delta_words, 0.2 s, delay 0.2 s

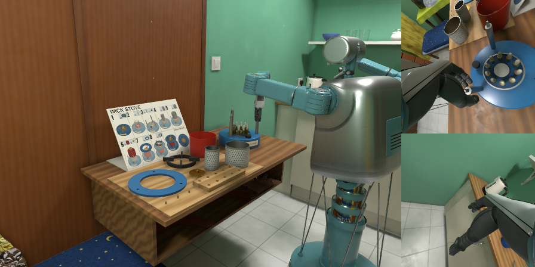R 888 254 1854, 0 100 0, -13 0 99, 96, tips 15 -12 123, 21 106 124, 4 106 125. L 330 370 1586, 7 93 37, 18 -38 91, 33, tips 16 -23 124, 21 -71 125, 4 -70 125. Base. Camera 538, 0 29 96, 100 -2 0

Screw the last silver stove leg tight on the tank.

R right 0 L right 2 tipnear 4 ccw 34 tipleft 5 open 1t500500500i500500500m500500500 B500500500
